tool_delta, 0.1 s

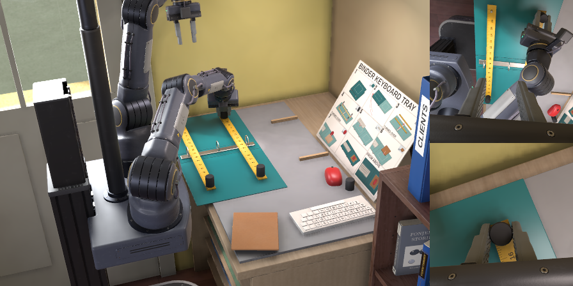R -26 1063 2023, 0 85 52, 100 -1 0, 27. L -139 740 1957, 6 97 -23, 96 0 27, 39. Base. Camera 1111, -3 51 86, 100 6 0

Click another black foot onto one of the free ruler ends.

R487500518500498500473 L500500500500500500500 B500500500
